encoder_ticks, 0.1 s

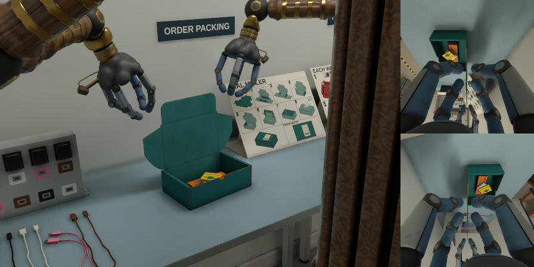R joints 53 65 -94 99 84 -75 -96, 658 -144 286, -5 42 -91, -77 57 31, 29, tips 0 -25 179, 25 0 179, 0 24 179, -24 0 179. L joints 65 59 -93 108 77 -78 -88, 623 202 286, 3 -42 -91, 63 71 -31, 30, tips 0 25 179, 25 0 179, 0 -24 179, -24 0 179. Torso joints 571. Base. Camera -406 577 590, 82 -46 -34, -50 -87 -4
2648,2788,984,3175,3007,1195,952,29,0,-25,179,25,0,179,0,24,179,-24,0,179,2792,2718,989,3281,2919,1156,1052,30,0,25,179,25,0,179,0,-24,179,-24,0,179,571,0,0,2048

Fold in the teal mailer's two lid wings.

2645,2782,980,3171,3001,1199,951,30,0,-25,179,25,0,179,0,25,179,-24,0,179,2788,2713,985,3274,2915,1159,1046,30,0,25,179,25,0,179,0,-25,180,-25,0,179,571,0,0,2048
